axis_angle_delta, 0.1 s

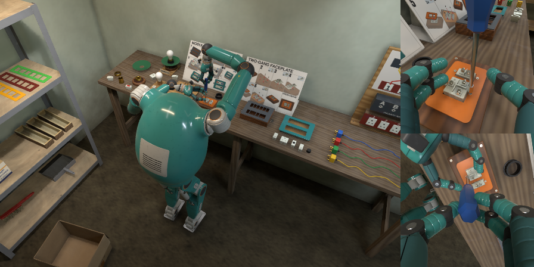R 452 56 1045, 1 3 -100, 94 -33 0, 12, tips 0 -15 145, 12 17 146, -12 12 146. L 456 72 914, 38 -87 -33, -92 -39 -1, 50, tips 0 34 145, 12 -33 147, -12 -33 147. Base. Camera -874 -666 2171, 59 34 -73, 50 -87 0

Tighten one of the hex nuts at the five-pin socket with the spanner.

right position: 0.2 0.0 0.0; rotation: 0.00 -0.02 1.00 28.0; gripper: 0.0; thumb: 0.0 1.7 -0.8; index: 0.0 -1.7 -0.7; middle: 0.0 -1.1 -0.5
left position: 0.0 0.0 0.0; gripper: 5.1; thumb: 0.0 0.1 0.0; index: 0.0 0.0 0.0; middle: 0.0 0.0 0.0
base: 0.0 0.0 0.0
